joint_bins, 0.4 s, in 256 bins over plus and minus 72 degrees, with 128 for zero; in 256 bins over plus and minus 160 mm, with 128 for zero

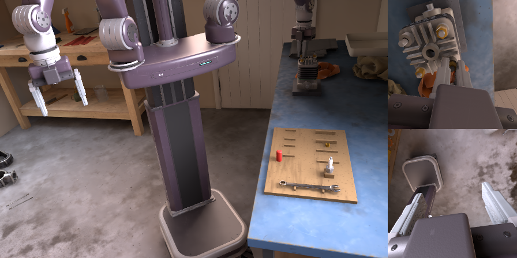R joints 42 3 22 109 0 46 -42, 300 -405 366, 0 0 -100, 0 -100 0, 94. L joints 102 48 19 80 0 34 -165, -36 633 172, 0 -1 -100, -89 -46 0, 12. Torso joints 862. Base. Camera 1156 -324 706, -82 26 -51, 37 92 -13

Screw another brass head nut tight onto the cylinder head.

128 128 128 128 128 128 128 255 128 127 129 128 128 127 215 74 128 128 128 128
